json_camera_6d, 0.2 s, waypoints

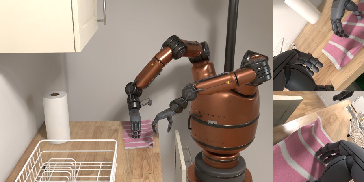R 5 207 1749, 2 95 32, 2 32 -95, 60, tips 12 3 104, 18 76 105, 3 76 105, -10 76 102. L 116 176 1589, -3 95 32, 100 3 2, 39, tips 12 -13 104, 18 -66 105, 3 -65 105, -10 -66 102. Camera 1694, -1 -94 -33
{"right": {"position": [0.005, 0.207, 1.749], "rotation": [0.999, -0.030, 0.016, 0.025, 0.315, -0.949], "gripper": 0.060, "thumb": [0.012, 0.003, 0.104], "index": [0.018, 0.076, 0.105], "middle": [0.003, 0.076, 0.105], "ring": [-0.010, 0.076, 0.102]}, "left": {"position": [0.116, 0.176, 1.589], "rotation": [-0.014, -0.322, 0.947, 0.999, 0.028, 0.024], "gripper": 0.039, "thumb": [0.012, -0.013, 0.104], "index": [0.018, -0.066, 0.105], "middle": [0.003, -0.065, 0.105], "ring": [-0.010, -0.066, 0.102]}}

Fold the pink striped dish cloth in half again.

{"right": {"position": [0.005, 0.208, 1.750], "rotation": [0.999, -0.031, 0.015, 0.024, 0.315, -0.949], "gripper": 0.048, "thumb": [0.013, 0.010, 0.104], "index": [0.018, 0.071, 0.105], "middle": [0.003, 0.071, 0.105], "ring": [-0.010, 0.071, 0.102]}, "left": {"position": [0.116, 0.176, 1.589], "rotation": [-0.014, -0.322, 0.947, 0.999, 0.028, 0.024], "gripper": 0.039, "thumb": [0.012, -0.013, 0.104], "index": [0.018, -0.066, 0.105], "middle": [0.004, -0.065, 0.105], "ring": [-0.010, -0.066, 0.102]}}
